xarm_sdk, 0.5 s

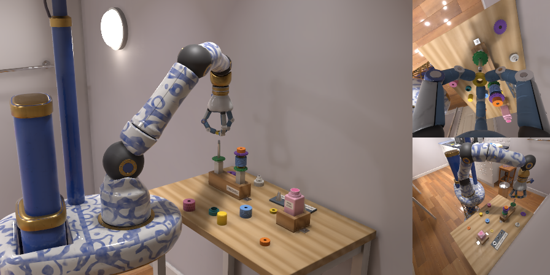R 471 288 199, 0 1 -100, 78 -62 -1, 21, tips 0 -20 132, 14 8 132, -16 8 132. Base. Camera -187 -1230 725, 35 88 -31, 93 -37 0
arm.set_servo_cartesian([471.0, 288.1, 199.1, -179.7, -0.3, 51.5])
arm.set_gripper_position(123)
arm.move_thumb(0.0, -20.2, 131.8)
arm.move_index(14.2, 8.0, 131.7)
arm.move_middle(-16.3, 8.5, 131.6)
base.move(0.0, 0.0, 0.0)

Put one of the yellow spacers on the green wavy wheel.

arm.set_servo_cartesian([471.4, 289.2, 169.1, -179.7, -0.3, 51.5])
arm.set_gripper_position(35)
arm.move_thumb(0.0, -16.1, 129.6)
arm.move_index(8.0, 4.8, 127.8)
arm.move_middle(-11.0, 5.0, 128.5)
